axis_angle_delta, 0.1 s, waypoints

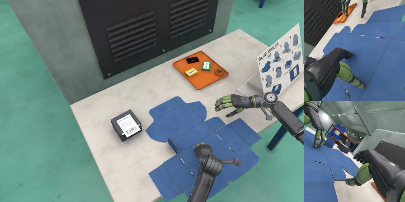R 630 -198 66, 37 60 -71, 37 61 70, 75, tips 15 2 124, 21 92 126, 4 92 125, -12 92 122, -27 93 108. L 494 26 16, -1 -2 -100, -85 52 -1, 96, tips 15 12 123, 21 -104 125, 4 -106 124, -13 -107 122, -28 -105 102. Base. Camera 223 414 989, 56 -29 -77, -53 -85 -6

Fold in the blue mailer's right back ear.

right position: 0.3 -0.1 -0.3; rotation: -0.15 -0.96 0.23 0.3; gripper: 7.4; thumb: 0.0 0.0 0.1; index: 0.0 0.0 0.0; middle: 0.0 0.0 0.0; ring: 0.0 0.0 0.0; little: -0.1 0.0 0.0
left position: -0.2 0.2 -1.4; rotation: 0.42 0.91 -0.05 2.5; thumb: 0.0 0.0 0.0; index: 0.0 -0.1 0.0; middle: 0.0 0.1 0.2; ring: 0.0 -0.1 0.0; little: 0.0 0.0 0.0
base: 0.0 0.0 0.0
